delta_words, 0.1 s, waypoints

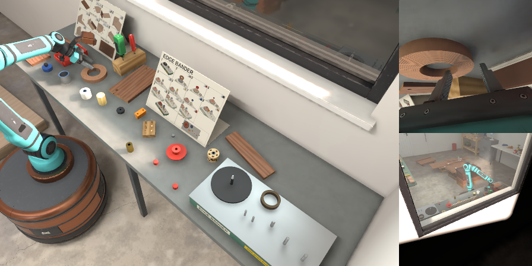R -609 1133 1442, 64 75 16, -25 0 97, 56. Base. Camera 1175, 1 77 63, 100 -2 0

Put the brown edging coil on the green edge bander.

R right 7 down 23 away 2 tipaway 0
